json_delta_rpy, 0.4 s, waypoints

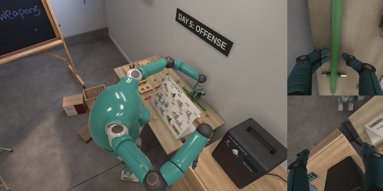R 453 -239 299, 0 0 -100, 0 100 0, 126, tips 0 -75 146, 12 74 147, -12 74 147. L 563 411 27, -1 0 -100, -82 -57 1, 31, tips 0 25 145, 12 -23 147, -12 -23 147. Base. Camera 244 -655 1204, -9 66 -75, 99 13 -1

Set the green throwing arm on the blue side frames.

{"right": {"position": {"x": 0.0, "y": -0.1, "z": 0.0}, "middle": {"middle_x": 0.0, "middle_y": -0.1, "middle_z": 0.0}}, "left": {"position": {"x": -0.1, "y": -0.1, "z": -11.7}, "rotation": {"roll": 0.0, "pitch": -0.1, "yaw": 0.1}, "thumb": {"thumb_x": 0.0, "thumb_y": 0.1, "thumb_z": 0.0}, "index": {"index_x": 0.0, "index_y": 0.1, "index_z": -0.1}, "middle": {"middle_x": 0.0, "middle_y": -0.1, "middle_z": -0.1}}, "base": {"forward": 0.1, "left": 0.0, "turn_left": 0.0}}
